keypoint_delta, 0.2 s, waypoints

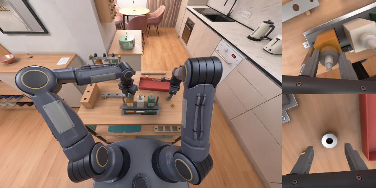R 239 619 462, 0 100 -1, 24 1 97, 58. L -80 531 382, 0 100 0, 89 0 -45, 35. Base. Head 0 53. Camera 683, 0 80 60, 100 0 0

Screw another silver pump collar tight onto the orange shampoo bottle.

R500500500 L500501499509499496491499505 E501500
